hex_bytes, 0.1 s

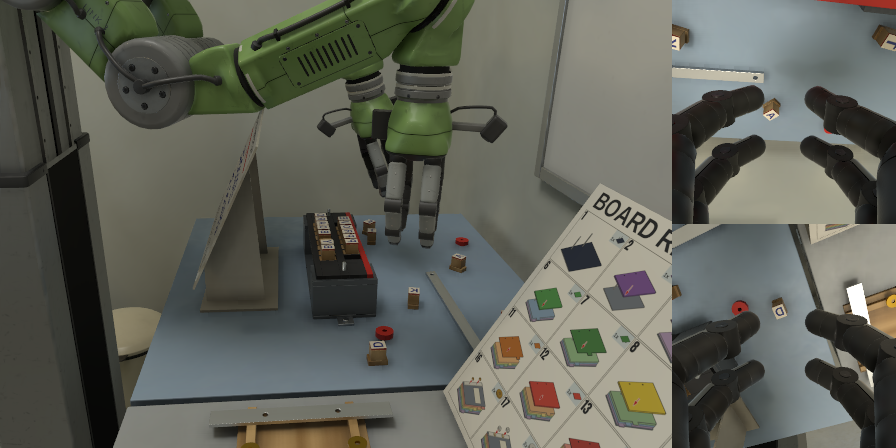R 94 237 615, 0 100 0, -24 0 -97, 28, tips 18 -22 147, 18 21 147, -18 22 147, -18 -22 147. L 96 268 911, 29 95 8, -18 -2 98, 25, tips 19 20 147, 18 -21 147, -18 -20 146, -18 20 147. Base. Camera 434, 1 36 93, 100 -2 0

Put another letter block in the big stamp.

800800800800800800C7E80080080080080080080080080080080080078E8167FA8D67EEA88CD8800800800800800800800800800800800800800800800
